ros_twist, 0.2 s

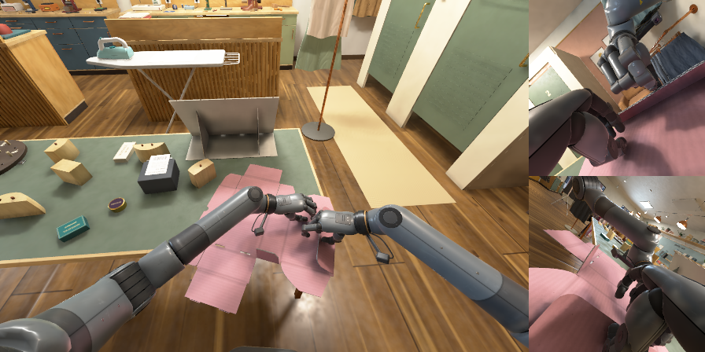R 446 -133 41, 9 36 -93, 21 91 37, 23, tips 17 19 107, 27 75 109, 6 44 75, -13 40 67. L 530 -121 20, 10 -59 -80, -13 79 -59, 8, tips 18 -39 121, 25 -63 125, 6 -63 124, -14 -63 121. Base. Head 3 46. Camera 126 5 626, 70 3 -71, 5 -100 0

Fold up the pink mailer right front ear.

right_twist: {linear: {x: -0.026, y: -0.108, z: 0.126}, angular: {x: -0.14, y: 0.01, z: -0.01}}
right_gripper: {position: 0.024}
right_thumb: {thumb_x: -0.001, thumb_y: -0.005, thumb_z: 0.003}
right_index: {index_x: 0.000, index_y: 0.000, index_z: 0.000}
right_middle: {middle_x: 0.000, middle_y: 0.000, middle_z: 0.000}
right_ring: {ring_x: 0.000, ring_y: 0.000, ring_z: 0.000}
left_twist: {linear: {x: 0.000, y: 0.000, z: 0.000}, angular: {x: 0.00, y: 0.00, z: 0.00}}
left_gripper: {position: 0.052}
left_thumb: {thumb_x: 0.000, thumb_y: 0.000, thumb_z: 0.000}
left_index: {index_x: 0.000, index_y: 0.000, index_z: 0.000}
left_middle: {middle_x: 0.000, middle_y: 0.000, middle_z: 0.000}
left_ring: {ring_x: 0.000, ring_y: 0.000, ring_z: 0.000}
cmd_vel: {linear: {x: 0.000, y: 0.000}, angular: {z: 0.01}}
head: {pan: 0.00, tilt: 0.00}
